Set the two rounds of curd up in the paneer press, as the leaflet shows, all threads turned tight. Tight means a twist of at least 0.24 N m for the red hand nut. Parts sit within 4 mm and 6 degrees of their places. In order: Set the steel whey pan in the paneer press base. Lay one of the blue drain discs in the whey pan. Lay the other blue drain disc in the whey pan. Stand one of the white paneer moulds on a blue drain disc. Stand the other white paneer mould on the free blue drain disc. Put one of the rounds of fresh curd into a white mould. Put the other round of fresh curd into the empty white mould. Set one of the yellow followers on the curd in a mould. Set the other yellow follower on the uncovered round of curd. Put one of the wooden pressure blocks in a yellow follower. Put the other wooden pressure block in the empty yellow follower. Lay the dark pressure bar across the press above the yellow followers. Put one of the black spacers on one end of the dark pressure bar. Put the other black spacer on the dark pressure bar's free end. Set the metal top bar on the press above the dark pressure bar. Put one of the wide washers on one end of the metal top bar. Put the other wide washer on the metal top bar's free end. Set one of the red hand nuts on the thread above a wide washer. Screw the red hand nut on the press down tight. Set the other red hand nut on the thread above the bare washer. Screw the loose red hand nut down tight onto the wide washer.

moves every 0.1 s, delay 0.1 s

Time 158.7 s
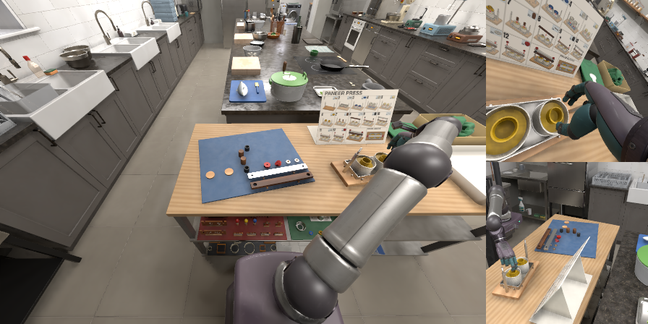C548 R670630383500600500549500587044t515517624i524576625m506576625r490540566l478539559e589567304 E500548

R470439501t500501500i500499500m500499500r501500500
R451456502t500507499i500496499m500497499r500500499
R437473502t500498501i500500501m500500501r500500501
R428490503
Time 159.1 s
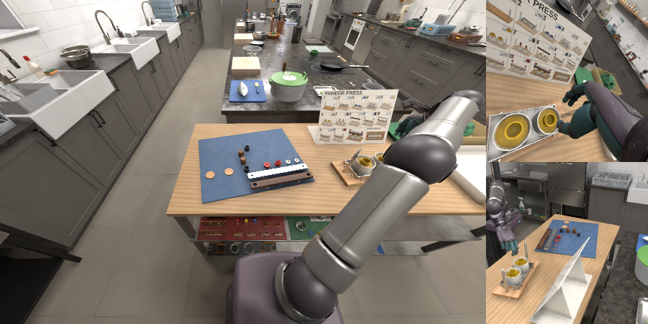C548 R665612384500600500549500587039t515520624i524575625m506575625r490540566l478539559e583559302 E500548

R425502503
R424510503t500499500
R424514503
R424515503
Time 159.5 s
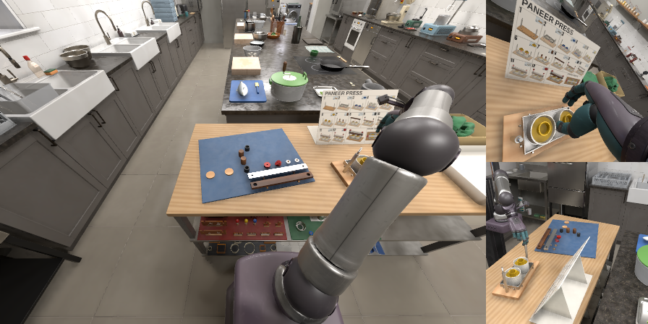C548 R640609385501600500549500587041t515519625i524575626m506575626r490540566l478539559e567547298 E500548

R425515503
R425516503
R425516503
R425516503
